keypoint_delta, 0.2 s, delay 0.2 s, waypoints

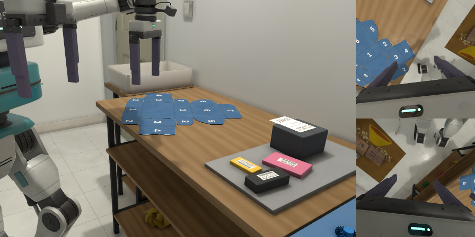R -262 153 600, 0 100 0, 34 0 94, 128. L -94 198 905, 0 100 0, -34 0 -94, 128. Base. Camera 1189, 1 35 94, 100 -3 0

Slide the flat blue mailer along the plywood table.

R500500500500500500500500500 L501500501499500500499501500 B552500501
